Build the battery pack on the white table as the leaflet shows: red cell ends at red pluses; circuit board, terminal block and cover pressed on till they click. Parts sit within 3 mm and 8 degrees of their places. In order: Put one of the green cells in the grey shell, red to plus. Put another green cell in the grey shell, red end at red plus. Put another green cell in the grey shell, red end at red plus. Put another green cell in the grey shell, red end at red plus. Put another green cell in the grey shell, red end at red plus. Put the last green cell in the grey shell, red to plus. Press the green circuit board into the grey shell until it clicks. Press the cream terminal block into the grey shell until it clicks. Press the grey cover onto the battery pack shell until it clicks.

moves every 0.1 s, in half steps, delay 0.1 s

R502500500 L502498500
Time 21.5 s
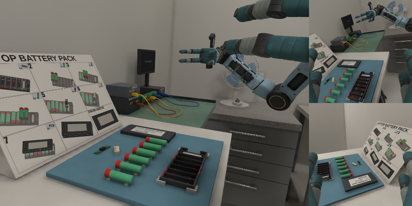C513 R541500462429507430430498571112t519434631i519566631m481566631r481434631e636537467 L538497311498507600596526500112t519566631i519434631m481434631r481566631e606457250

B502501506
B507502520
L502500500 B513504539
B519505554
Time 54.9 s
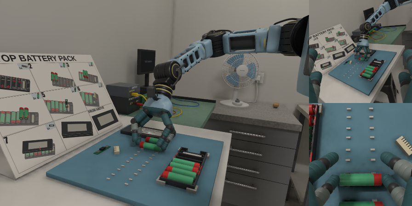C513 R499558387477582447408500540051t519465631i519532631m481538631r481462631e561487469 L541497286472507596593526525112t519566631i519434631m481434631r481566631e623456245

R502472500m500498500
R506462498r500503501
R521460486m500496500
R543462467502500500500
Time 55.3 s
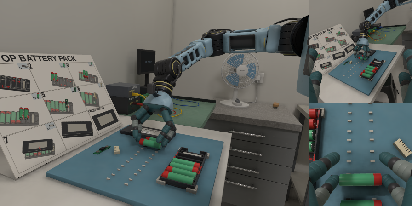C513 R499555387477582447408500540053t519464631i519534631m481539631r481461631e561485469 L541497286472507596593526525112t519566631i519434631m481434631r481566631e623456245

R567472443502500498500m500495500r500505500
R584482427504500498500
R591494421r500506499
R590506425504498498500m500494499e476484472
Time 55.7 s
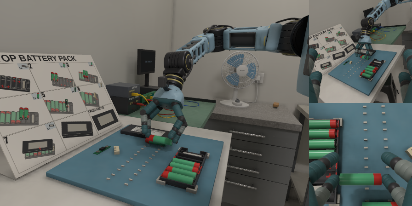C513 R507550380477582448408500540056t519464631i519536631m481539631r481461632e561481469 L541496286472507596593526525112t519566631i519434631m481434631r481566631e623456245

R575516440r500507499e476492470
R558522455502498498500
R536518473m500493499r500507499
R519510488500500498500m500492500r500508499
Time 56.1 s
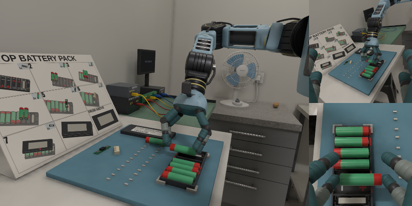C513 R520552369478584450408500539056t519464631i519536631m481539631r481461631e557480464 L541497286472507596593526525112t519566631i519434631m481434631r481566631e623457245

hold
hold
Rm500491500r500509500
hold
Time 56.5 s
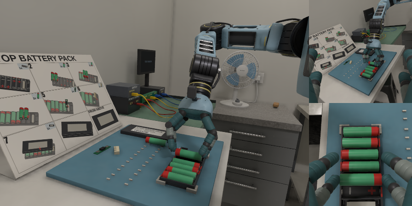C513 R522553367479584450408500539056t519464631i519536631m481539631r481462631e556480463 L541496286472507596593526525112t519566631i519434631m481434631r481566631e624457245

R502504502m500490499
R502512504
R502518504502500500500m500489499r500510499
R502520504
R502518502t500489500i500511500m500501500r500499500
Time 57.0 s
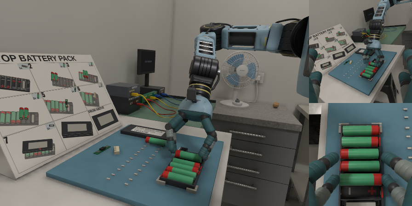C513 R522555367479584450408500539056t519464631i519536631m481538631r481462631e556481463 L541497286472507596593526525112t519566631i519434631m481434631r481566631e624457245

R502514502m500502500r500497500
R502508502m500504501r500496500
Rm500504501r500496500
Rm500505500r500495500
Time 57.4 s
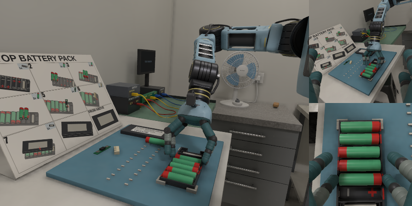C513 R522557367479584451408500539075t519454631i519545631m481540631r481459631e556482462 L541497286472507596593526525112t519566631i519434631m481434631r481566631e624457245

R502494500m500505499r500495500
R502484500r500496500
R502470500
R495462516t500497500i500504500m500504500r500496500
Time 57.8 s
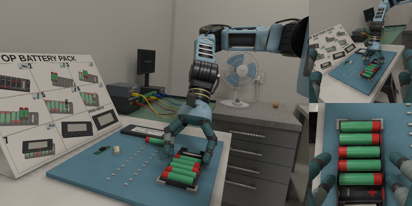C513 R522557367479584451408500539077t519453631i519546631m481546631r481454631e556482462 L541497286472507596593526525112t519566631i519434631m481434631r481566631e624457245

R479458538498500502500
R460462567
R442468594
R433478611498500500500
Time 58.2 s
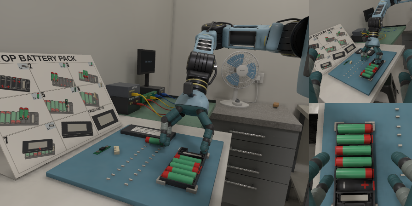C513 R519551372478584450408500539083t519451631i519550631m481549631r481451631e559479466 L541497286472507596593526525112t519566631i519434631m481434631r481566631e624457245

R428488615498500500500e543506544
R435500605498500502500
R447508586498500502500
R463512561
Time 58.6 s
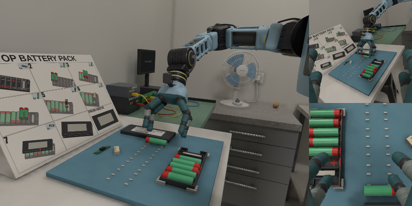C513 R508548389479583449408500539084t519450631i519550631m481549631r481451631e566480474 L541496286472507596593526525112t519566631i519434631m481434631r481566631e623456245

R481508535
hold
hold
hold
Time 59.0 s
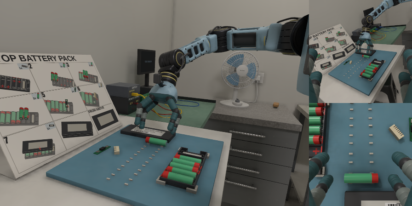C513 R503550397478583448408500539084t519450631i519550631m481549631r481451631e568482476 L541497286472507596593526525112t519566631i519434631m481434631r481566631e623456245

hold
hold
hold
R500498500
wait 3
R504518500t500501500i500499500
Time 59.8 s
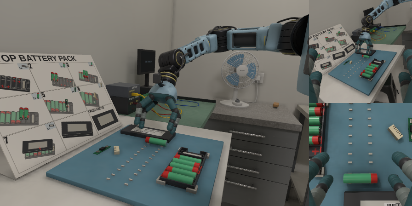C513 R503550397478583449408500539084t519450631i519550631m481549631r481451631e568482476 L541497286472507596593526525112t519566631i519434631m481434631r481566631e623456245

R504534502t500505501i500493501m500494501r500505501
R504544502t500503500i500497500m500498500r500502500
R504542502t500504500i500493500m500494500r500506500
R504532502t500504500i500496500m500497500r500502500
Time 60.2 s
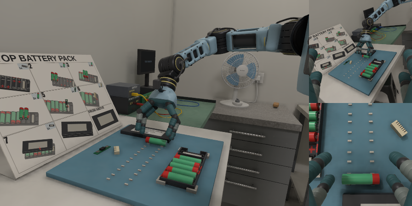C513 R503555397478583449408500539076t519454631i519546631m481547632r481453632e567484475 L541496286472507596593526525112t519566631i519434631m481434631r481566631e623456245

R504520502t500505500i500495500m500490500r500510500
R502510502t500505500i500495500m500496500
Rt500505500i500495500m500496500r500503500
Rt500505500i500495500m500496499r500503499
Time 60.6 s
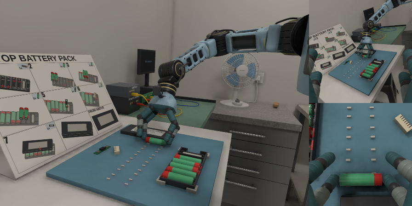C513 R503558397478583449408500539066t519459631i519541631m481540632r481461632e567485475 L541496286472507596593526525112t519566631i519434631m481434631r481566631e623456245

R502498500t500502500i500496500m500495499r500504499
R502492500t500505499i500490499m500489499r500511498
R502484500t500509499i500485498m500483498r500517498
R502472500r500517498
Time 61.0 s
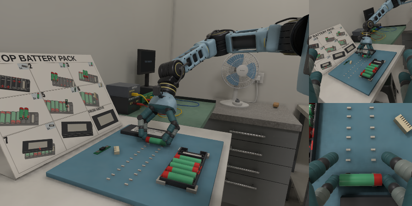C513 R503558397478583449408500539053t519464631i519534631m481539631r481462631e567485475 L541497286472507596593526525112t519566631i519434631m481434631r481566631e623456245

R504462498t500498500i500505500m500498500r500502500
R520460482t500494501i500510501m500497500
R539462459e496472496 Le498500502
R562472431502500498500r500503500
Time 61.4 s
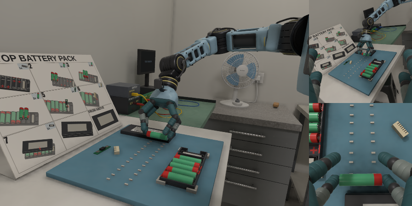C513 R504552395478583449408500539052t519465631i519533631m481539631r481461631e568483475 L541496286472507596593526525112t519566631i519434631m481434631r481566631e623456245

R577482412m500495500r500504500
R584494405504500498500r500505500
R582506408504500498500m500494500
R571516424r500506500
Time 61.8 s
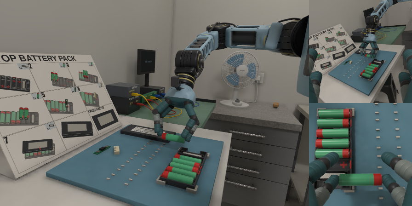C513 R516550382478584450408500540056t519463631i519536631m481539631r481461631e565479473 L541496286472507596593526525112t519566631i519434631m481434631r481566631e623456245

R555522442m500494500
R535518467m500493500r500507500
hold
Rr500508500
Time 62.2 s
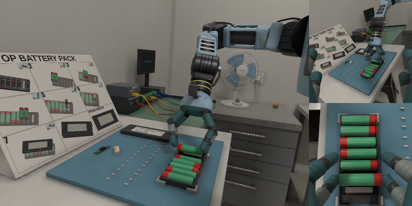C513 R524553372479585451408500540056t519463631i519536631m481538631r481461631e560479467 L541497286472507596593526525112t519566631i519434631m481434631r481566631e623456245

Rm500492499
hold
Rr500509499
R502504502m500492499
R500512502500498500500m500491499r500510499
R500518502
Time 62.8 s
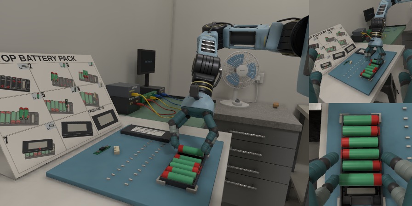C513 R524553372479585451408500540056t519463631i519536631m481538631r481461631e559480467 L541497286472507596593526525112t519566631i519434631m481434631r481566631e623456245

R500520502m500490499r500510499
R502518502t500490500i500511500m500502500r500499500
R502514502m500503500r500497500
R502508502t500491500m500505500r500495500
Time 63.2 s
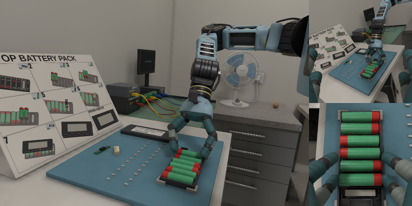C513 R524556372479585451408500539060t519462631i519538631m481539631r481461631e559481466 L541497286472507596593526525112t519566631i519434631m481434631r481566631e623456245

R502504502m500505500r500495500
R502500502m500505500r500494500
R502494502m500504500r500495500
R502482502m500503500
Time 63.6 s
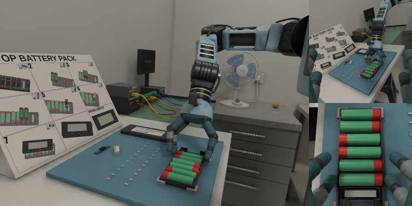C513 R524558372479585451408500539077t519453631i519547631m481544631r481456631e559482466 L541497286472507596593526525112t519566631i519434631m481434631r481566631e623456245

R502470502
R502460502t500496500i500504500m500505500r500495500
R504456500
R502462500
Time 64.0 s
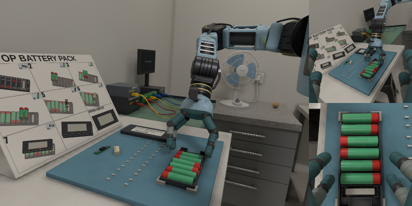C513 R524554372479585451408500539079t519452631i519547631m481547631r481453631e559480467 L541497286472507596593526525112t519566631i519434631m481434631r481566631e623456245

R502474500i500502500
hold
hold
hold
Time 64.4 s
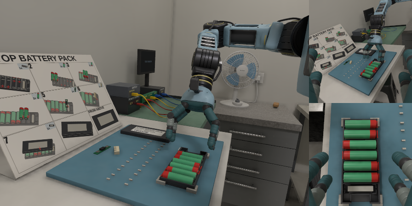C513 R524549372479585451408500539085t519449631i519550631m481550631r481449631e560478467 L541497286472507596593526525112t519566631i519434631m481434631r481566631e623456245

hold
Rt500499500i500501500m500501500r500499500
Rt500495500i500505500m500505500r500495500
Rt500490500i500510500m500510500r500490500
Rt500487500i500513500m500513500r500487500
Rt500490500i500511500m500512500r500489500
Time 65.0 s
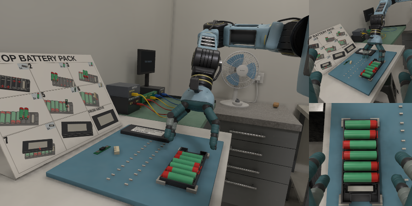C513 R524549372479585451408500539099t519442632i519557631m481557631r481443632e560478468 L541497286472507596593526525112t519566631i519434631m481434631r481566631e623456245

Ri500507500
hold
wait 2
R477492506500518500500t500512500i500488500m500488500r500512500e495490492
R449484512500538500500
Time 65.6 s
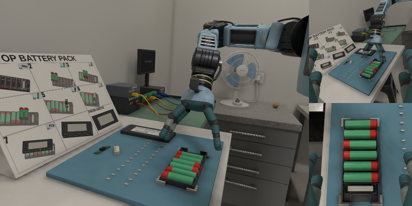C513 R524549372479585451408500539112t519434632i519566631m481567631r481434631e560478467 L541497286472507596593526525112t519566631i519434631m481434631r481566631e623456245

R416482517498562500500t500510499i500489499
R396486522498576502500t500509499i500490499m500491499r500509499
R383492527498590504500t500510499i500489499m500490499r500510499
R379498528498596506500t500511494i500488494m500489498r500510498
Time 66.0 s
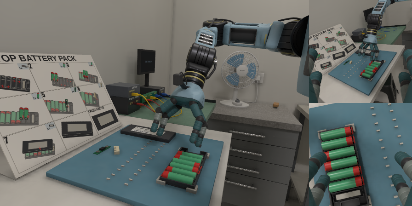C513 R513547374467585458422501562089t519448631i519553631m481554632r481447632e558477465 L541497286472507596593526525112t519566631i519434631m481434631r481566631e623456245

R377504530498602506500t500513487i500487488m500489491r500511491
R377510532497602508500t500516483i500483483m500486485r500514485e456518426
R379516532499604508500t500514485i500486485m500484483r500516483
R383522535501604508500t500510490i500489489m500487486r500513486
